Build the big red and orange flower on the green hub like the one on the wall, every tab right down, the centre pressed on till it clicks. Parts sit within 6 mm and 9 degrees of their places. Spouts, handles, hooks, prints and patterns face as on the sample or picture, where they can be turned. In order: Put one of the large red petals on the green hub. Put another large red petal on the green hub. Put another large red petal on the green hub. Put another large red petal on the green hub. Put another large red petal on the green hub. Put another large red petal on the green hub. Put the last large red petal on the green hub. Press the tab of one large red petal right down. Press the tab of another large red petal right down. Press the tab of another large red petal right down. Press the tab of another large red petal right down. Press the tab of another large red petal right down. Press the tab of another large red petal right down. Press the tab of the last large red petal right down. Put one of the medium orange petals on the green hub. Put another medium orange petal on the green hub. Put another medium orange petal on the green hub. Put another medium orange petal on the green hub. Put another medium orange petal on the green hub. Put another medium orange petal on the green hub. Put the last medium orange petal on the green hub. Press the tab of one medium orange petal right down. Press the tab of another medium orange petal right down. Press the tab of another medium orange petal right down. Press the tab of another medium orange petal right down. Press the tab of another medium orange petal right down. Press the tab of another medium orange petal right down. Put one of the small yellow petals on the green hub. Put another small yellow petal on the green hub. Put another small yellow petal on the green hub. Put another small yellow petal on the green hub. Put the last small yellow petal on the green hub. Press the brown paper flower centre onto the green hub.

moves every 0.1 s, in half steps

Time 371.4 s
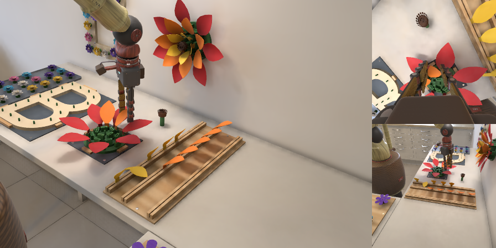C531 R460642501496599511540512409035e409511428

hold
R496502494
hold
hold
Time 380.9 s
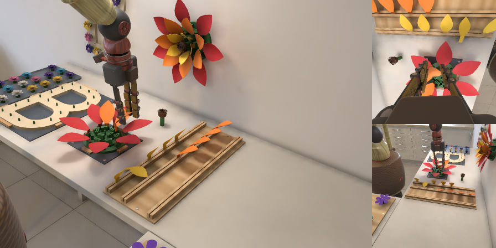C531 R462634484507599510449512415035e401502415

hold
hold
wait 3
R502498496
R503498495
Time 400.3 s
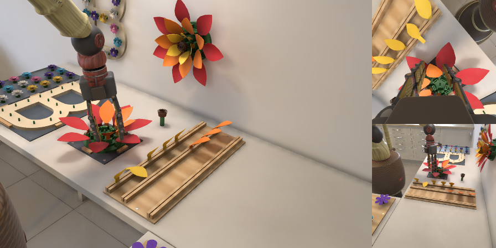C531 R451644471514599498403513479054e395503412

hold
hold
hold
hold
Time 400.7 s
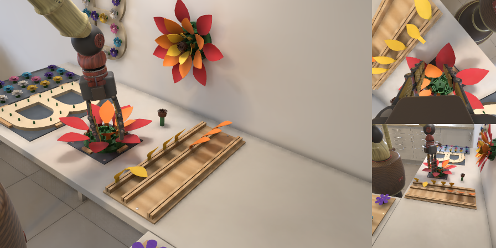C531 R451643471514599498403513479053e395503412

R499476493
R502454490
R517438492500496500500
R537436496499492502500
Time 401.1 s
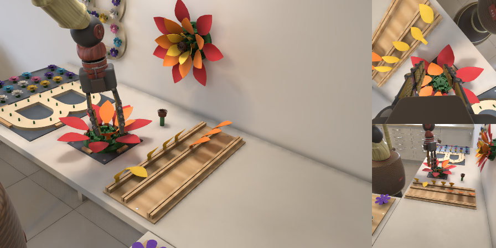C531 R451637470514599498403514478053e392500408

R572456498501486503500
R600480499503482504500
R612496498505480504500
R610498497505480504500
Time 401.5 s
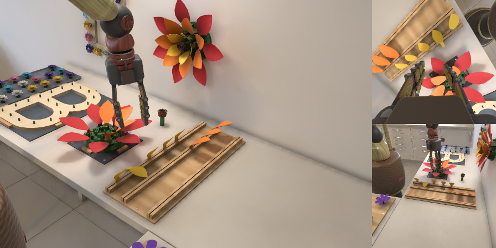C531 R471630471511599502407511466053e402501410

R607496498504480502500
R607496498504480502500
R607496498504480502500
R607498498504480502500
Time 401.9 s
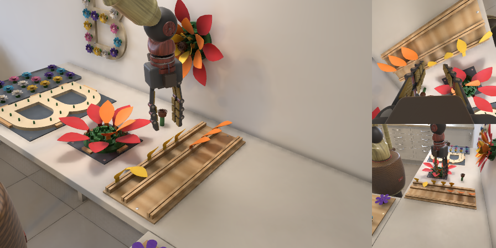C531 R495630471507600506413509452053e417506414

R606498500504480502500
R601500497503482504500
R585504498503486504500
R564510500502488501500
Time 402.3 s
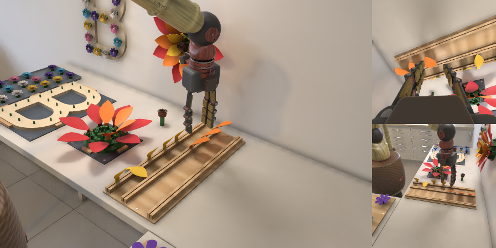C531 R515630471502600508419507442053e433515418

R534520498
R508524502
R497516501
R497504501501500498500
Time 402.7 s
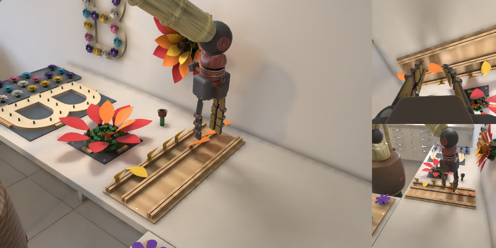C531 R522636471502600509421507439053e438520419

hold
hold
hold
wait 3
R496496498
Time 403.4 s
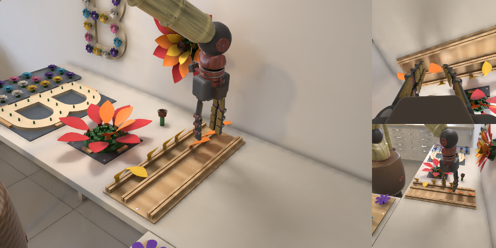C531 R522636471502600509421507438053e438520419

R496496500
hold
hold
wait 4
R497510501
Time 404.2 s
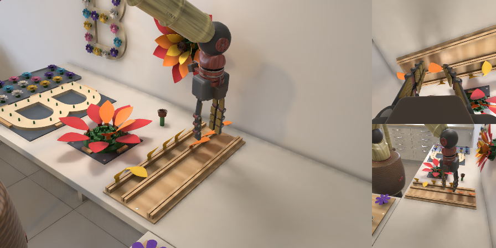C531 R522636471502600509421507438053e438520419

R497526501
R495534502
R496532505
R494528504
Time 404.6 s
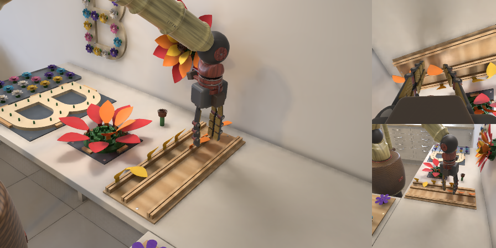C531 R521643472502600509421507438053e439523420

R492520503
R495510502
R496502500
hold
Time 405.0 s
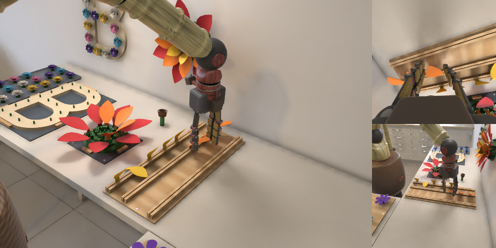C531 R521646473502600509421507438053e440524421

R498496499
hold
hold
hold
R498496499500500500481
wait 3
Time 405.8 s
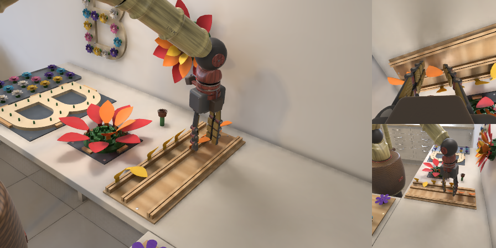C531 R521646473502600509421507438053e440524421

hold
hold
hold
hold
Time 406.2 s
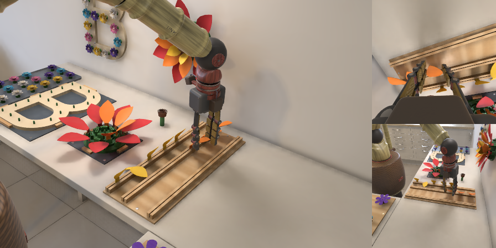C531 R520646473502600509421507439044e440524421

hold
hold
hold
hold
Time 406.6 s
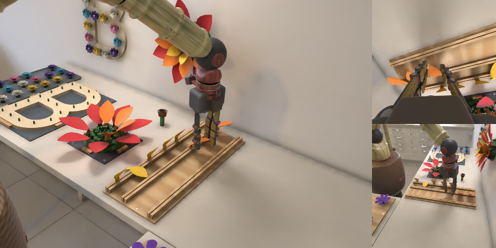C531 R520646473502600509421507439036e440524421

hold
hold
R496478498500496500500
R492454498500488500497
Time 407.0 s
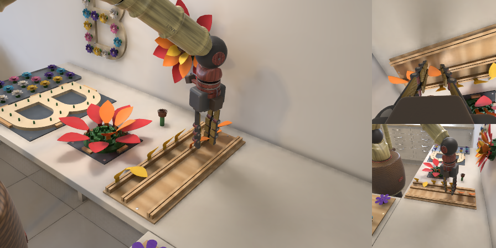C531 R520645473502600509422507438035e440523421

R477426498500466500496
R459412498500442500509
R447412499501424498500
R443420499498412499500
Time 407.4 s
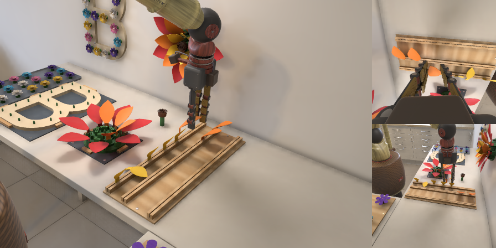C531 R511626473499599510460509409035e431514417

R441438499498406499500
R441456499500404500500
R439472498500404500500
R439480498500404500500
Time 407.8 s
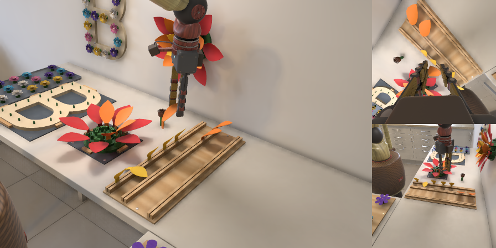C531 R499618473494600507530509405035e423507415

R438488500500404500500
R438492500500404500500
R437496497500404500500
R439496498501406503500
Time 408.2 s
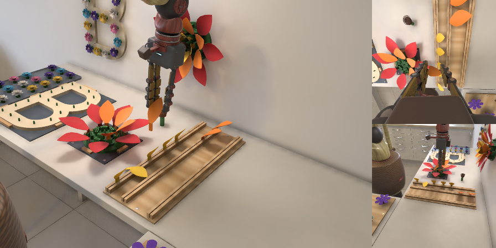C531 R487617473491600503581509442035e416503414

R440498496501406503500
R442498497501404503500
R442496497502404501500
R439496498501404503500
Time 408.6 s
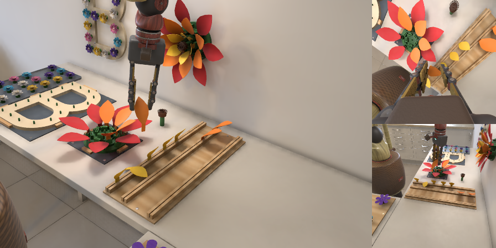C531 R473617472491599496598510519035e409501414

R439496498499406502500
R442498497499406502500
R442498497501404503500
R442498497501404503500
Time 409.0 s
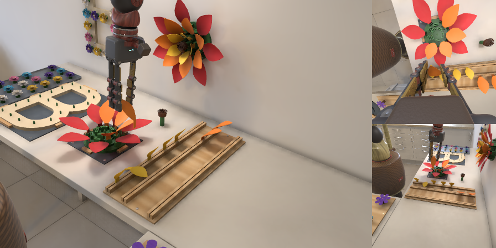C531 R461617472494599491568511573035e401498412

R442502497499406502500
R442506497498406504500
R444512498498406504500
R444518498499406502500
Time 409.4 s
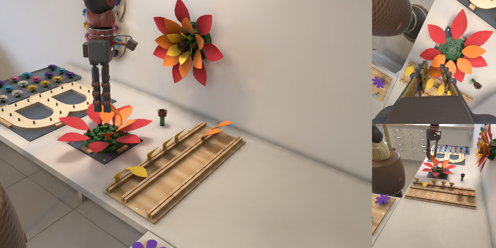C531 R447620472501599487494513599035e393496410

R442530497499406502500
R444538496499410502500
R453544497499422502500
R461544497499436502500
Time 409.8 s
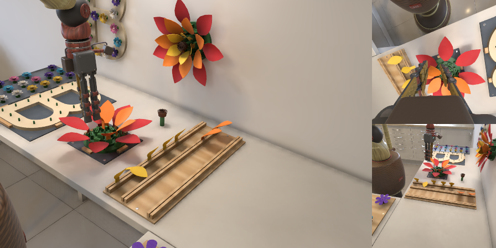C531 R436629472508599489436514576035e388496408

R474538499499458502500
R486530498500476500500
R495516497
R497504496502498501500
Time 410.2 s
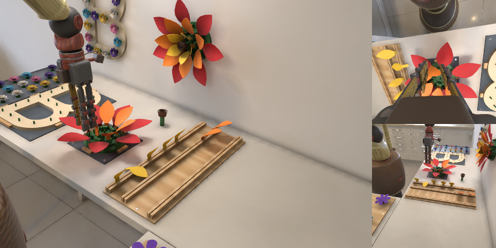C531 R433635472510599490424514564035e388497410

hold
R500496496500500500500
hold
hold
hold
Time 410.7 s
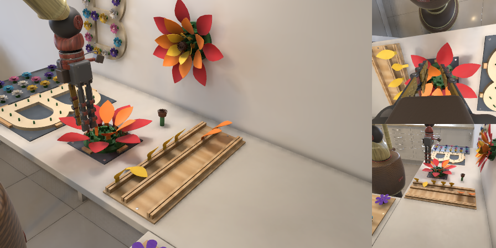C531 R433635472510599490424514564035e388497410

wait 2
R502498496
Re494520488
hold
R500496496
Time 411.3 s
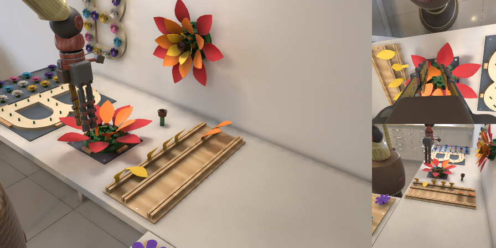C531 R433635472510599490424514564035e387498409

hold
hold
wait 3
R502500496502498501500
R502504496502496501500
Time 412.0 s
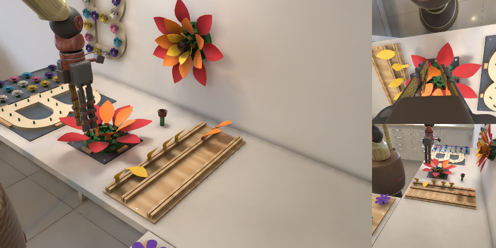C531 R433635472509599491424513564035e387498409

R500506496
R499506497
R499504497
R499504497
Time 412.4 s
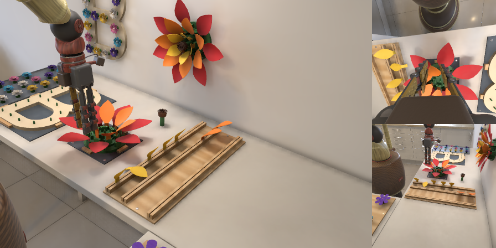C531 R433637472509599491423513563035e388499410

R500504496
R500504496
R499504497
R499504497
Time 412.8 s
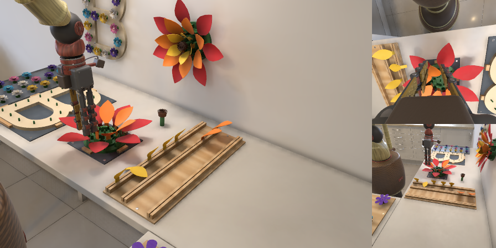C531 R433638472509599491423513563035e388499410

R499506497
R500506496
hold
R501500498
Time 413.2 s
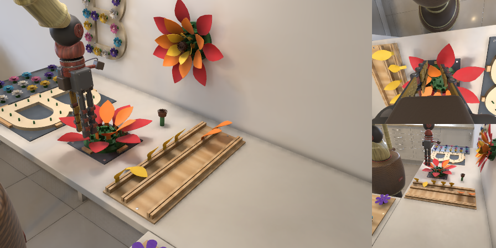C531 R433640471509599491423513563035e389500411

hold
Re498510495
hold
hold
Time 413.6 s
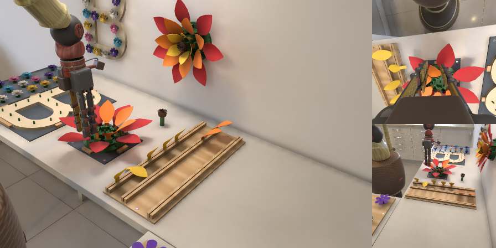C531 R433640472509599491423513563035e388500410

R501500498499500502500
R501500498498500504500
R500504500
R501506498
